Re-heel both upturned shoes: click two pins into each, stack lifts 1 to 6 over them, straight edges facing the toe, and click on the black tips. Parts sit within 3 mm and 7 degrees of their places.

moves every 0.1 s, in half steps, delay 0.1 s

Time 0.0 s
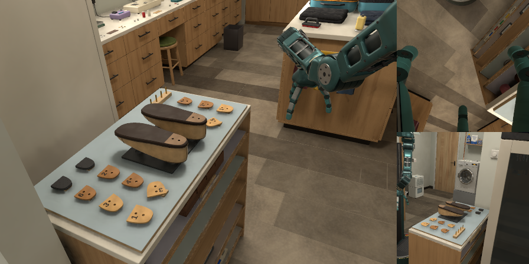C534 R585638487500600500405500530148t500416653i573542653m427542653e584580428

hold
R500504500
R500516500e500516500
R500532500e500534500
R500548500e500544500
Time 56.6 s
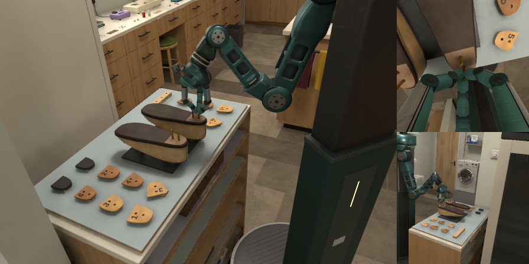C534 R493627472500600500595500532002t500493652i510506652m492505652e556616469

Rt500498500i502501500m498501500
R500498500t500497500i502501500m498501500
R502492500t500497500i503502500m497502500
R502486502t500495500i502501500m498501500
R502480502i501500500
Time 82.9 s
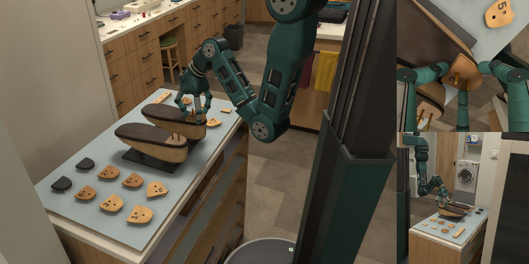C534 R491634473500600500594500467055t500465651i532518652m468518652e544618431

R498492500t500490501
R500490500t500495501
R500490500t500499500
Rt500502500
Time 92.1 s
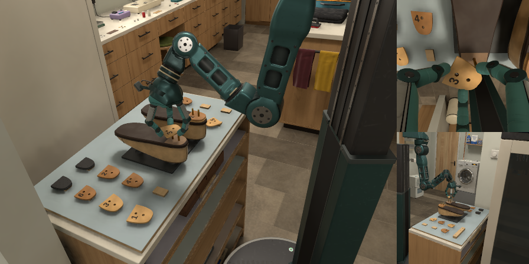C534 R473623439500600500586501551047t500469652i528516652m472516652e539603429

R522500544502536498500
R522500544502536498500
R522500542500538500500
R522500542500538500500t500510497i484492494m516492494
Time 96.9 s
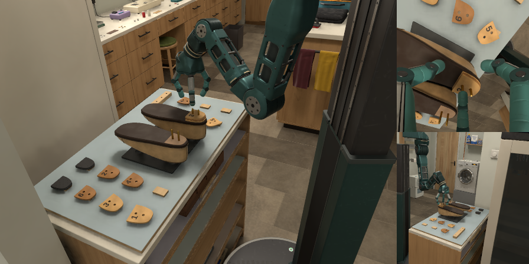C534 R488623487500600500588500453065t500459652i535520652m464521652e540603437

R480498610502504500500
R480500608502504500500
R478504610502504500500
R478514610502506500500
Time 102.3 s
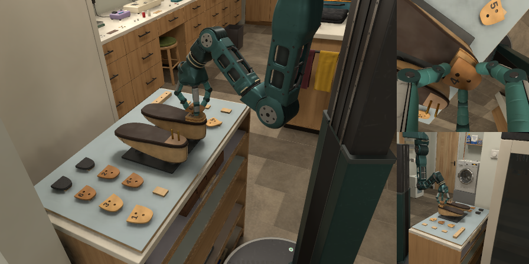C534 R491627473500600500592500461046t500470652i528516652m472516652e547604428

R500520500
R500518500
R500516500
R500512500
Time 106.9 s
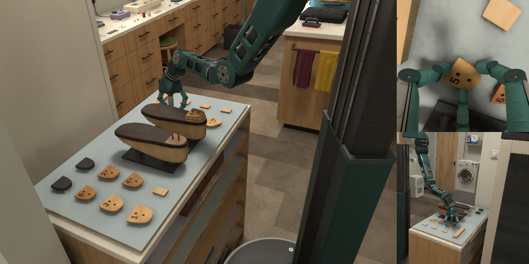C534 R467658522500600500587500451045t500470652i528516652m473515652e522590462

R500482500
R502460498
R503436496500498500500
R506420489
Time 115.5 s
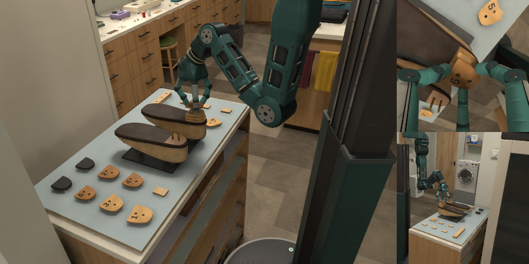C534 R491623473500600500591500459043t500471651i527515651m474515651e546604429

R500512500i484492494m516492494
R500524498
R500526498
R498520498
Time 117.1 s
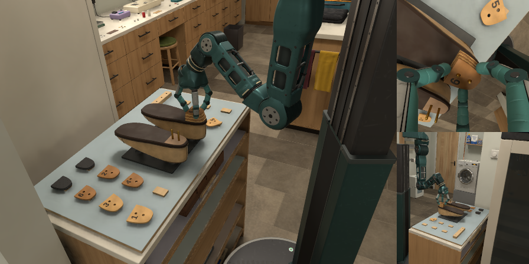C534 R491629473500600500591500459047t500469651i528516652m473516652e548604427

R500500500t500494500i505503500m495503500
R500496500t500489501i511506501m489507501
R500490500t500489501i509505501m490505501
R500480500
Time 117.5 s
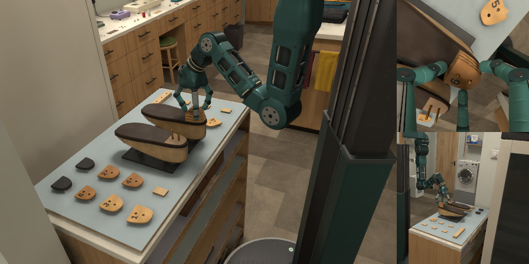C534 R491629473500600500591500459063t500461652i535520652m465520652e548604427

R500472500m498501500
R500472500
R500476500
hold
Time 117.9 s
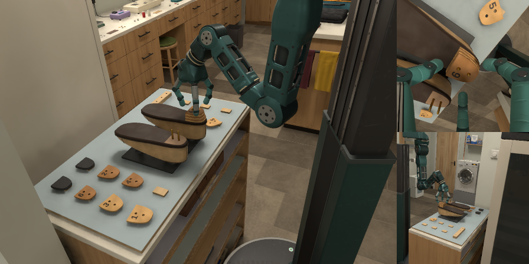C534 R491623473500600500591500459072t500456652i539522653m462522653e546604428

R500496500
hold
hold
B499500501
B494500508
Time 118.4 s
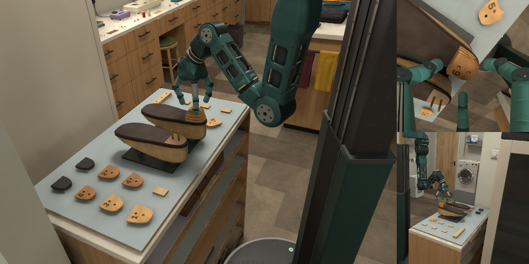C534 R491622473500600500591500459072t500456652i539522653m462522653e545604429

B484500521
R502498498 B471499537
B460498551
R510496498 B451497562
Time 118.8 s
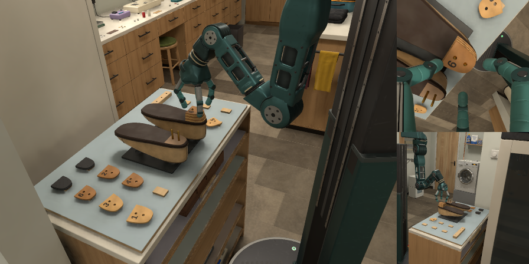C534 R494623467500600500594499466072t500456652i539522653m462522653e551604428

B445497568
B442496572
R500500502 B442496574
B444496572
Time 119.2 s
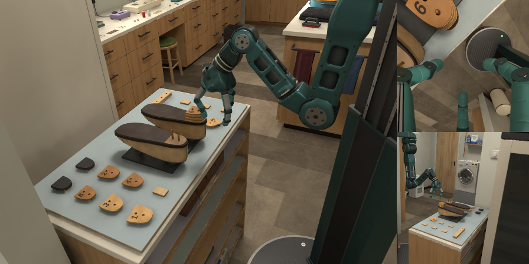C534 R512622451500600500599500486072t500456652i539522653m462522653e573604425

B448497564
B455497555
B465498544
B477499530
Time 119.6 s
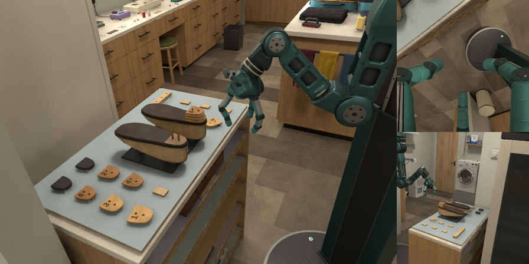C534 R529622441500600500600500504072t500456652i539522653m462522653e595604426

B488499514
R490504501
hold
hold
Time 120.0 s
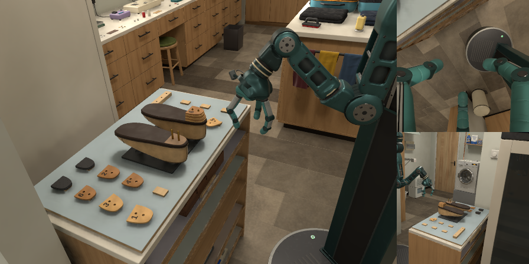C534 R532622440500600500600500508072t500456652i539522653m462522653e602604428

hold
hold
hold
hold
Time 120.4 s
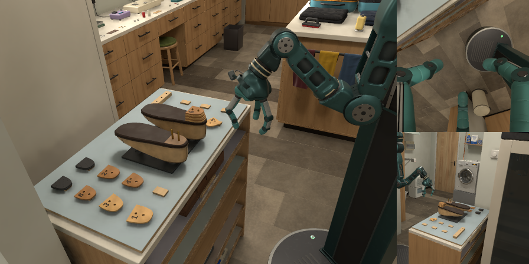C534 R532622440500600500600500508072t500456652i539522653m462522653e601604428

hold
B502500502
B510500510
B523500524
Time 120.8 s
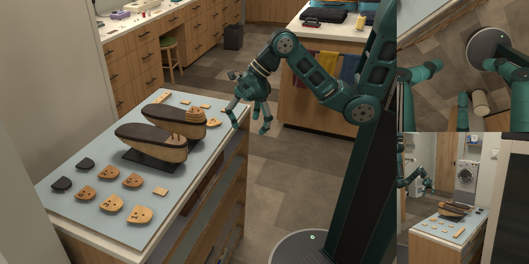C534 R532622439500600500600500508072t500456652i539522653m462522653e601604428

B537501542
R489504492 B549503558
B557504566
B562504568
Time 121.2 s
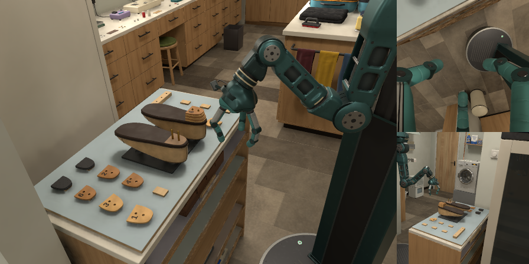C534 R518622420500600499598501520072t500456652i539522653m462522653e590604419

R501500496 B561504567
B558504564
B551504557
B541503544
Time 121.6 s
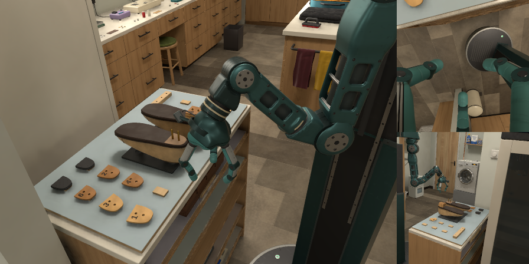C534 R501623390500600500593500536072t500456652i539522653m462522653e571604399

B528502529
B513502512
R505496509
R506496511
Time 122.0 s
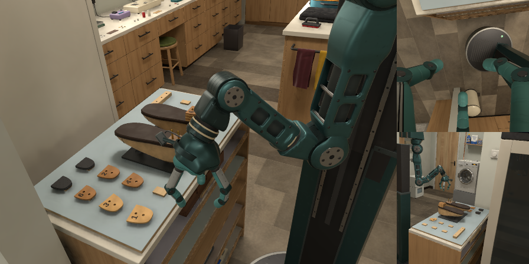C534 R494623371500600500589499545072t500456652i539522653m462522653e564604388

hold
hold
hold
hold
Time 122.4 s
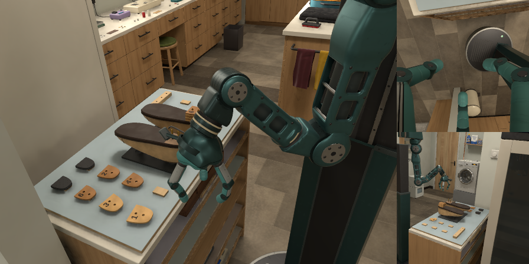C534 R496622374500600500589500545072t500456652i539522653m462522653e564604388

hold
hold
B500500500
B503500494
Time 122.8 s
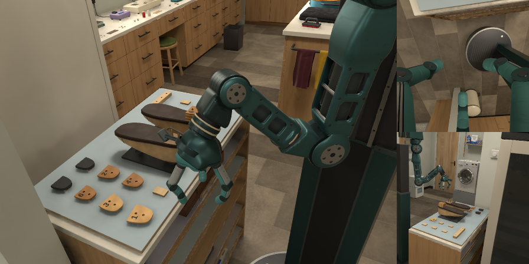C534 R495622373500600500589500545072t500456652i539522653m462522653e564604388

B511500482
B521499465
R494502497 B529499447
B536498434
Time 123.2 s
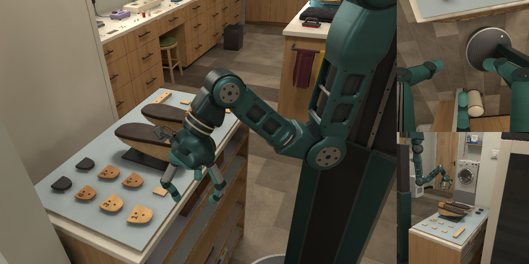C534 R491622374500600500592501540072t500456652i539522653m462522653e560604386

B541497425
B544496420
B545496419
R500500502 B544496423
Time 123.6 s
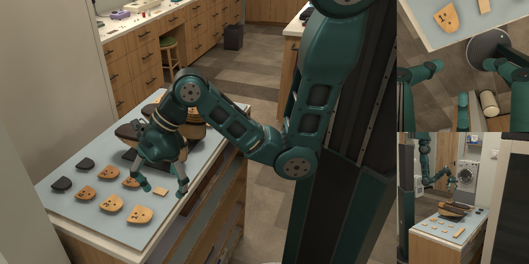C534 R473622382500600500598500520072t500456652i539522653m462522653e545604379

B541496428
B536496438
B529497451
B521498467
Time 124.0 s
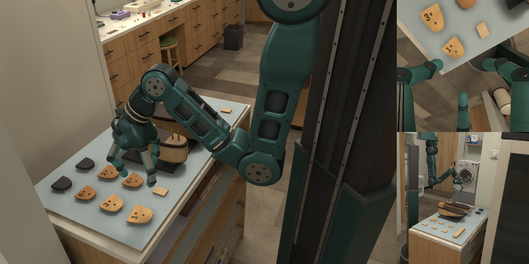C534 R458623393500600500600500501072t500456652i539522653m462522653e528604376

B511498483
R506498499
hold
R504498499
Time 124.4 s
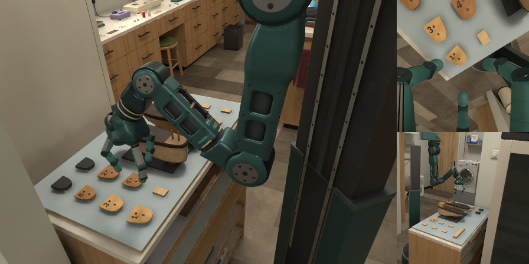C534 R455623396500600500600500496072t500456652i539522653m462522653e523604376

hold
hold
hold
hold
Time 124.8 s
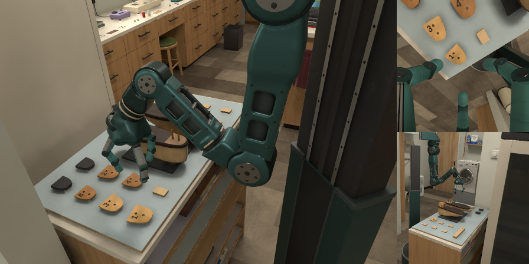C534 R456622395500600500600500496072t500456652i539522653m462522653e523604376

hold
hold
R499518496 B500500500
R495538491
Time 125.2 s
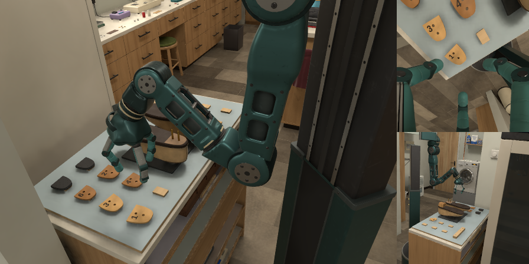C534 R456623395500600500600500496072t500456652i539522653m462522653e523604376

R494562487
R492578483
R495588481500502500500
R495584481
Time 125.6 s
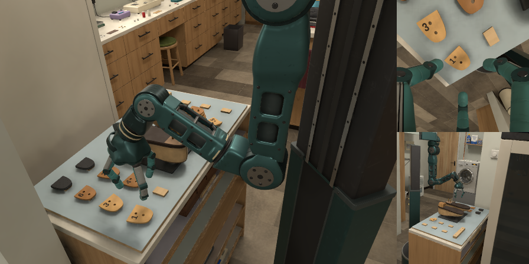C534 R454637392500600500600500496072t500456652i539522653m462522653e529604373

R494574485
R496560487
R495542491
R497528493
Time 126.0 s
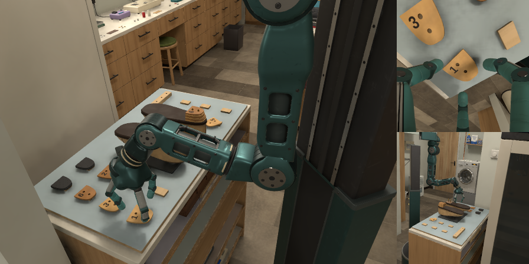C534 R453650390501600500600499495072t500456652i539522653m462522653e533604372

R501514496
hold
R500500500
hold
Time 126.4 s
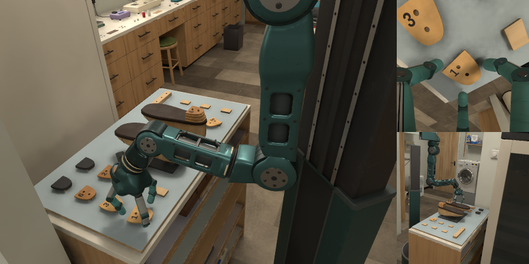C534 R453654389500600500600500495072t500456652i539522653m462522653e534604372

R498502502t500502500i498499500m503499500
R500514502t500508500i493496500m507496500
R500524502500502500500t500511500i490494500m510494500
R502520500t500505500i496498500m503498500
Rt500504499i494496498m506496498
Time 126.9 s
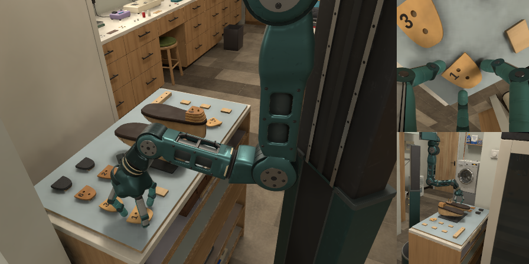C534 R453657389500600500600500495059t500463652i534519653m467519653e534604372

Rt500508498i489493496m512493496
Rt500513496i482490494m518490494
hold
R500496500
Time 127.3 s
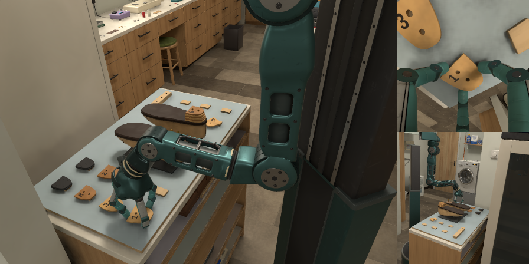C534 R453658389500600500600500495052t500466652i530518652m470517652e534604372

R500480500
R500460502
R501434506502504502500
R506416513500508500500
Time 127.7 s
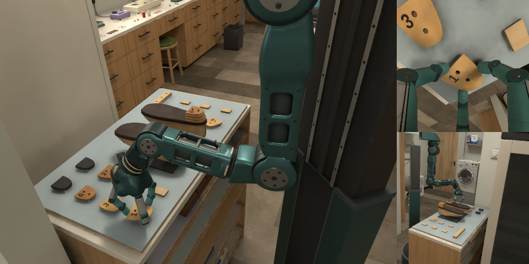C534 R453654389500600500600500495051t500467651i530517652m470517652e534604372

R512406526500508500500
R516406541500508500500
R524418558500508498500
R531434575500510498500
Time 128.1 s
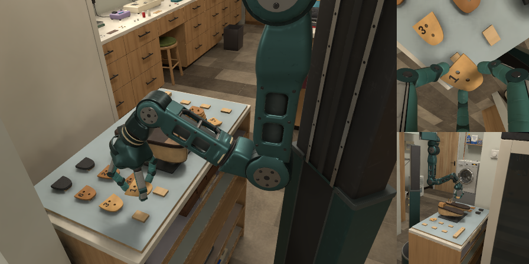C534 R455635394499600500599501489051t500467651i530517652m470517652e531604373

R536454586500510498500
R539470595500508498500
R540484597500508498500
R540494599500510500500
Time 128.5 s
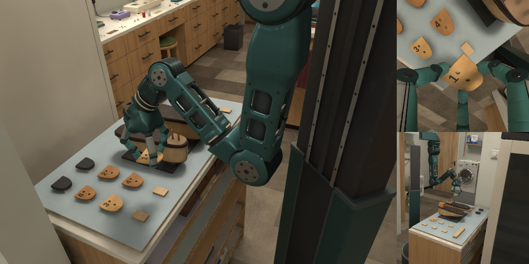C534 R463624412499600500598501482051t500467651i530517652m470517652e524604377

R539498595500510500500
R537500588502508500500
R531500575502506498500
R525500560500504498500
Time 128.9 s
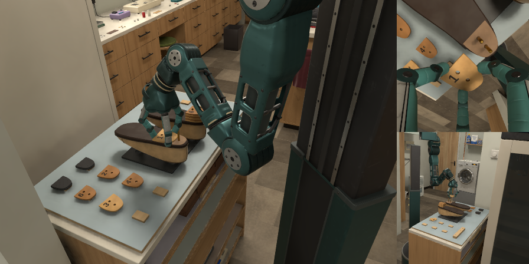C534 R471623432499600500597501476051t500467651i530517652m470517652e521603384

R520500543500504500500
R514500528
R506500515
R501498504502500498500
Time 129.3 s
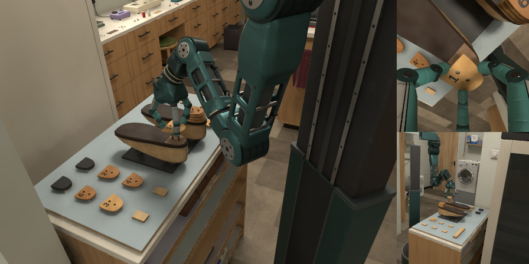C534 R476623442499600499596501473051t500467651i530517652m470517652e520602389

hold
hold
R498512500
R498520500
